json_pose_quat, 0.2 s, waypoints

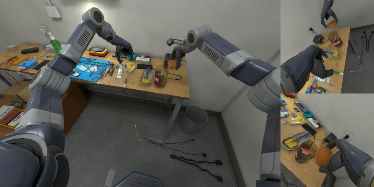R 736 -59 196, 7 2 -100, 96 26 8, 80, tips 15 0 125, 24 96 127, 6 94 125, -10 42 56, -22 41 51. L 647 225 227, 0 0 -100, -65 76 0, 30, tips 15 -16 124, 15 -78 126, 7 -44 74, -10 -40 66, -21 -39 60. Camera 113 18 547, 67 15 -73, 22 -98 0
{"right": {"position": [0.736, -0.059, 0.196], "rotation": [0.023, 0.607, 0.794, 0.030], "gripper": 0.080, "thumb": [0.015, 0.000, 0.125], "index": [0.024, 0.096, 0.127], "middle": [0.006, 0.094, 0.125], "ring": [-0.010, 0.042, 0.056], "little": [-0.022, 0.041, 0.051]}, "left": {"position": [0.647, 0.225, 0.227], "rotation": [0.000, 0.344, -0.939, 0.002], "gripper": 0.030, "thumb": [0.015, -0.016, 0.124], "index": [0.015, -0.078, 0.126], "middle": [0.007, -0.044, 0.074], "ring": [-0.010, -0.040, 0.066], "little": [-0.021, -0.039, 0.060]}}

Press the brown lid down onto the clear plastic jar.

{"right": {"position": [0.734, -0.011, 0.192], "rotation": [0.028, 0.607, 0.794, 0.035], "gripper": 0.065, "thumb": [0.015, 0.019, 0.126], "index": [0.023, 0.093, 0.127], "middle": [0.006, 0.079, 0.124], "ring": [-0.010, 0.044, 0.056], "little": [-0.022, 0.042, 0.050]}, "left": {"rotation": [0.000, 0.343, -0.939, 0.002], "thumb": [0.015, -0.015, 0.124], "index": [0.015, -0.078, 0.125]}}
